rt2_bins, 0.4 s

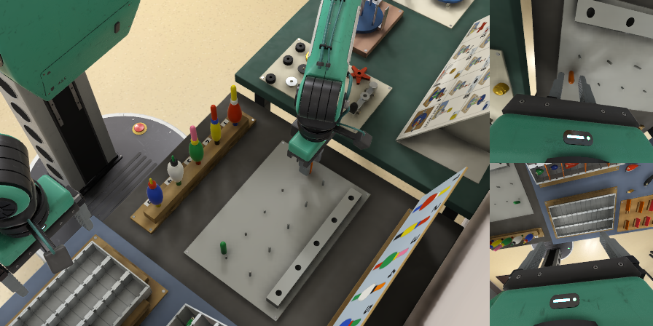R 452 -343 1063, 0 0 -100, 0 -100 0, 110. L 572 140 793, 0 0 -100, 0 -100 0, 30. Base. Camera 858 -423 1797, -33 41 -85, 79 61 -2

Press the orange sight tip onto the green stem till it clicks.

0 128 128 128 128 128 128 0 129 128 121 128 128 128 187 128 128 128
